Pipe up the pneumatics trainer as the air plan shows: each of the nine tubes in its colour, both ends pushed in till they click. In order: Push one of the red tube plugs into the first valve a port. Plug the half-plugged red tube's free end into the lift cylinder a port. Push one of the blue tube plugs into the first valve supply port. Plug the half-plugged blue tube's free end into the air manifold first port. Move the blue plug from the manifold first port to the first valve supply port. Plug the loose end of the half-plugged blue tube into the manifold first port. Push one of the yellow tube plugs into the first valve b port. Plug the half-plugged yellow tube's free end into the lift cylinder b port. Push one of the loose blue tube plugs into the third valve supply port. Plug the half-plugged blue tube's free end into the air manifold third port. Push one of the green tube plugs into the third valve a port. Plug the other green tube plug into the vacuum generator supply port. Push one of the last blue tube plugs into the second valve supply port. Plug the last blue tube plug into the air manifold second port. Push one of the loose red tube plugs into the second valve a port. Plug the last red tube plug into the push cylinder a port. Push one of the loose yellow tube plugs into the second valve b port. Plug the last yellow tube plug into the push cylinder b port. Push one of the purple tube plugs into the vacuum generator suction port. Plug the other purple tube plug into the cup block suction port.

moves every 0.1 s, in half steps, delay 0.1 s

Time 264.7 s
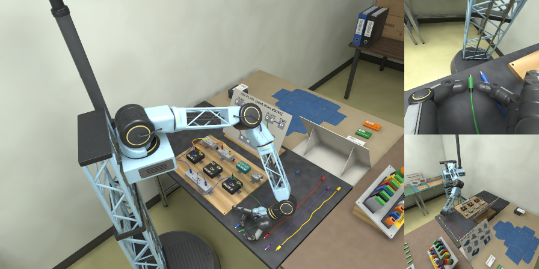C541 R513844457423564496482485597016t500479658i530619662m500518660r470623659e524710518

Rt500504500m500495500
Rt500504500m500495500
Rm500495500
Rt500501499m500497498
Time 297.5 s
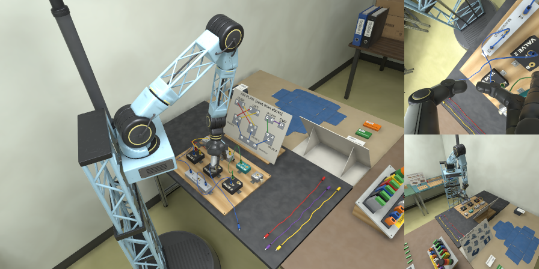C541 R484794516491594466514535593016t500479658i530624657m500519660r470625657e507615530

R522502427489438526500
R526502430488440528500e533522454
R525504434488440528500e531526457
R529508436488440530500
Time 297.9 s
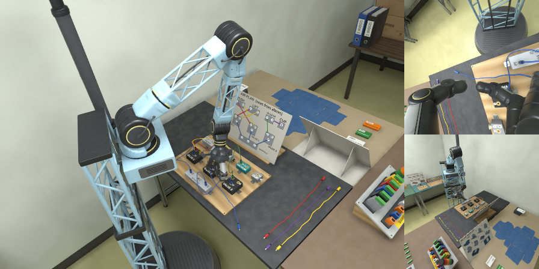C541 R489794501491589455466540585016t500479658i530624657m500519660r470625657e514619521

R530512439488442532500
R531516443485444534500
R529522445485444536500
R530530449485444536500
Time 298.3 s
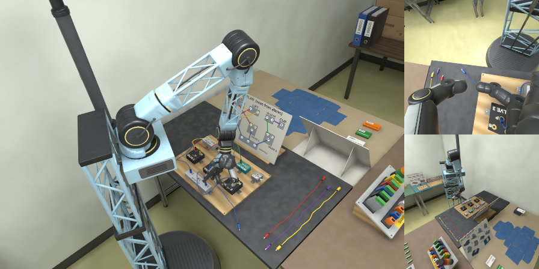C541 R495797488491582444426533559016t500479658i530624657m500519660r470625657e520626514

R530540451485444538500
R532554451485446538500e527586505
R532570453484448540500e529602506
R529590455485452538500e526620513
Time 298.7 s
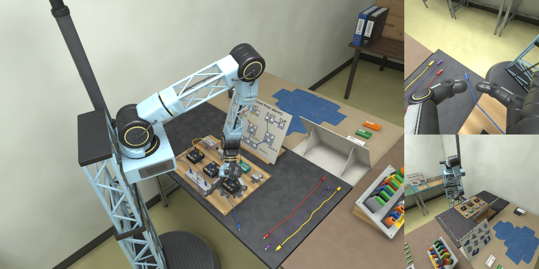C541 R502808476494572431402509517016t500479658i530624657m500519660r470625657e527645513

R524604460485458534500e518632522
R518608469489468526500e510634520
R512604478492476519500e506620513
R505588483496486509500
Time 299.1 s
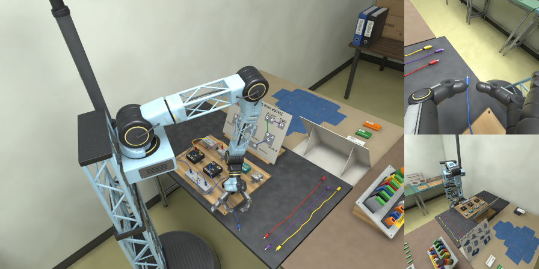C541 R506827469497565424401489495016t500479658i530624657m500519660r470625657e530665515

R502568490497492504500
R501546496
R500530498500496500500
R500514498502498500500
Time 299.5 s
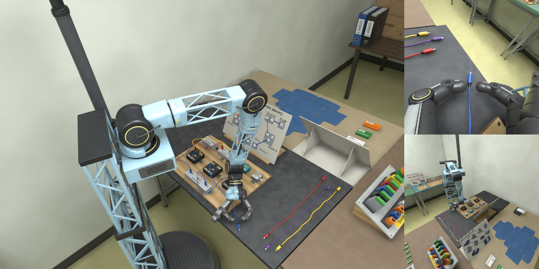C541 R507840467498563422402485490016t500479658i530624657m500519660r470625657e529683517

R500504500
hold
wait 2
R500500498
R501502494
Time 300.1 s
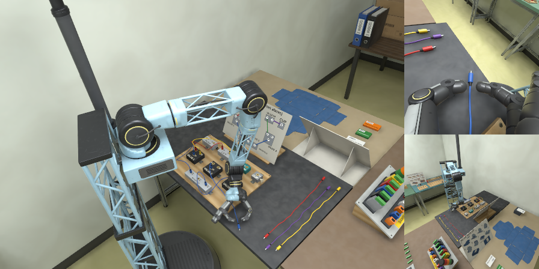C541 R507841467499564423402485490016t500479658i530624657m500519660r470625657e529684517

R500504490
R500504490
R500504490
R500504492
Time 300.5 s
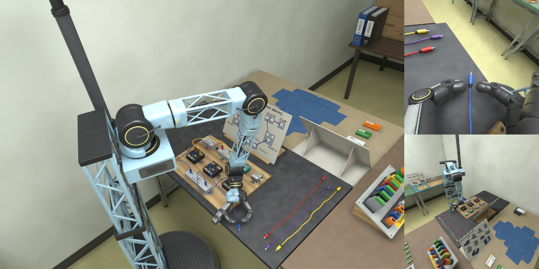C541 R507841465499564423402485490016t500479658i530624657m500519660r470625657e530684516

R500506492e502510492
R500506492e502510492
R500508492500500498500e501508496
R499508494e500506498
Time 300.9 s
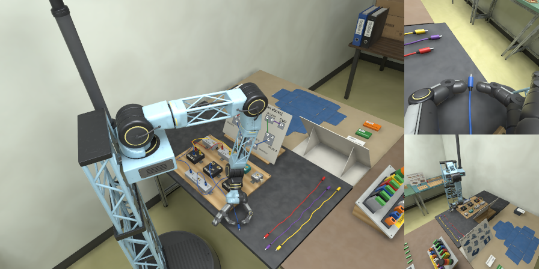C541 R507843463499564423402485490016t500479658i530624657m500519660r470625657e530686515

R499510496
R500510498
R500510498
R500500500
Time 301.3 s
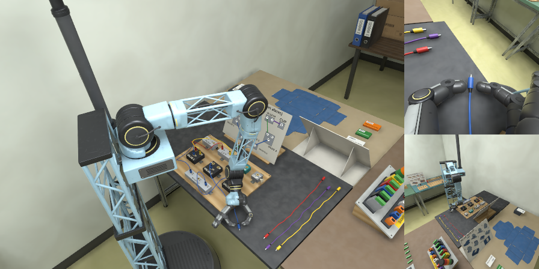C541 R507844463499564423402486490016t500479658i530624657m500519660r470625657e530687515

Rt500499501
hold
hold
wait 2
Rt500500501
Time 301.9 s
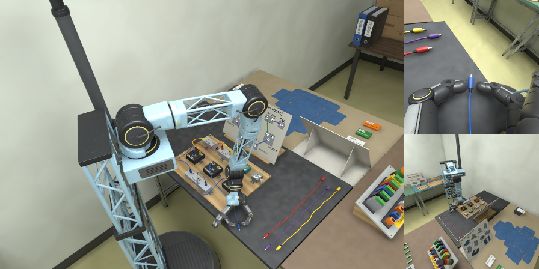C541 R507844463499564423401486490016t500479658i530624657m500519660r470625657e530687515

Rt500504500m500496500
Rt500505500
Rm500496501
Rt500504500m500496500
Rt500503500m500495500
Rt500504500m500495500
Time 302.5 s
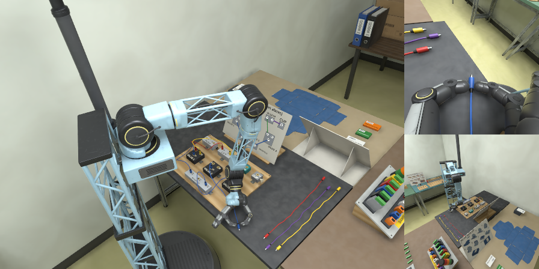C541 R507844463499564423402486490006t500484658i530624657m500514660r470625657e530687515

Rt500501499i500499501m500496498r500499501
Rt500505496i500494505m500489493r500494505
Rt500509493i500493506m500483488r500493506
Rt500512492i500492506m500481487r500492506
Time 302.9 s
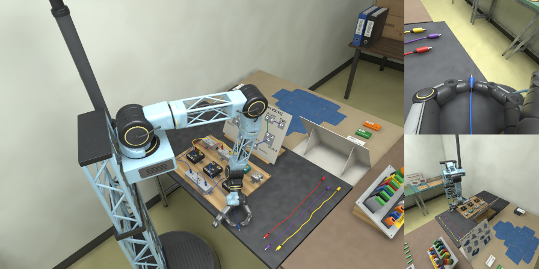C541 R507844463499564423402486490005t500484658i530623659m500513661r470623658e530687515

R500492500t500511494i500492506m500482490r500492506
R500482500t500507496i500492506m500488493r500492506
R499464504506502503500t500506496i500492505m500490494r500492505
R495446507515506507500i500492505r500492505
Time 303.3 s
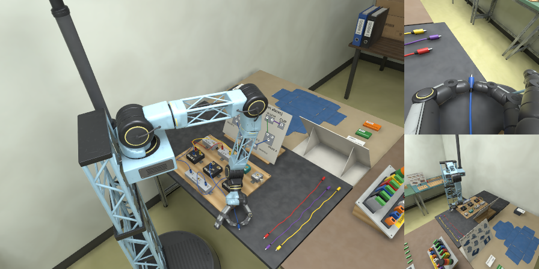C541 R507843463499564423401486490005t500484658i530613666m500513661r470613666e530686515

R488432518526510511500i500492505m500489494r500492505e520390429
R479428533536514515500t500508496i500492505m500487493r500492505
R474428540542514516500t500509495i500492504m500485491r500492504
R471430545544516517500t500511493i500495502m500483489r500493504
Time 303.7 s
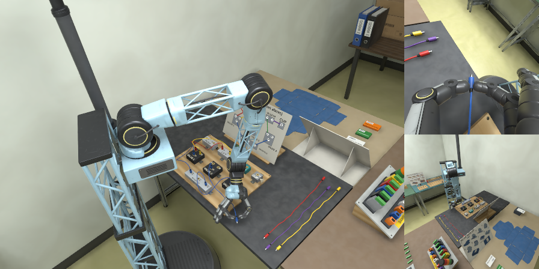C541 R504830467490575435402481493005t500484658i530603673m500513661r470603672e533666503

R468430547546516517500t500512493i500497501m500481488r500494503e493390380
R468436547546516517500t500513492i500497501m500479487e487404377
R467450546544518517500t500514492i500497501
R467460546544518517500m500479486e483458366
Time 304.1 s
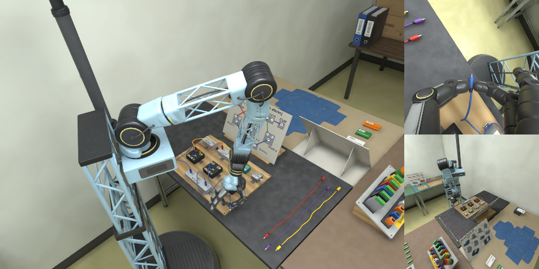C541 R498817477476589462404472495005t500484658i530597675m500513661r470596676e532643482

R467466546544518517500e480474370
R465474552542520516500e482494374
R460480557542522516500e480518362
R457486563544524517500e477542347
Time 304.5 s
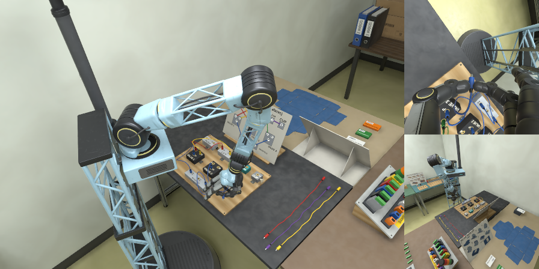C541 R489809489462592496408462498004t500485659i530595676m500513661r470595676e528637452

R452490570544528515500e472564340
R444496577542532512500e469586347
R438498586540530506500e478578392
R436498589537526497500e495564454
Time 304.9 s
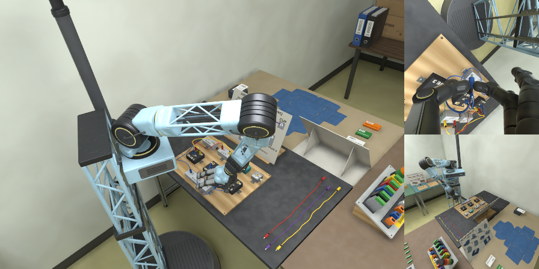C541 R480807502457586526411454503004t500485659i530595676m500513661r470595676e524646431

R442496580531518490500
R453498566523510486500
R459498553520502483500e537500603
R462498548516498479500e535502615
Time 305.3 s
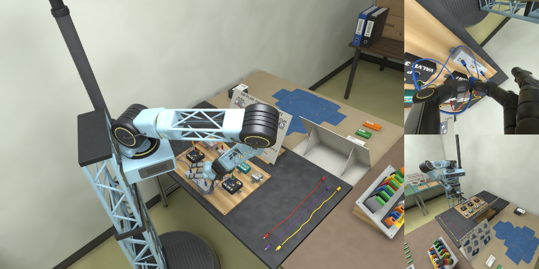C541 R468806520467581549409460505004t500485659i530595676m500513661r470595676e529653441

R465500544517496477500e531512622
R463506546518492473500e528530628
R459508551518488469500e523550625
R462524548519488467500
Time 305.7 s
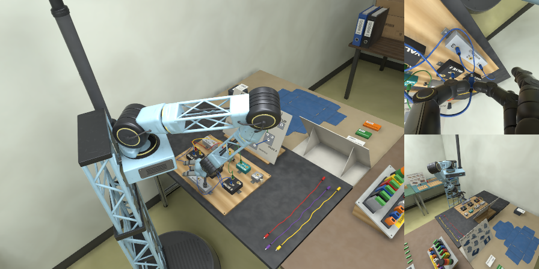C541 R462807529477579557404473498004t500485659i530595676m500513661r470595676e534655460

R466552540518488469500
R474576532516488472500
R484578519512492482500e498610575
R490566508506496491500e494578562
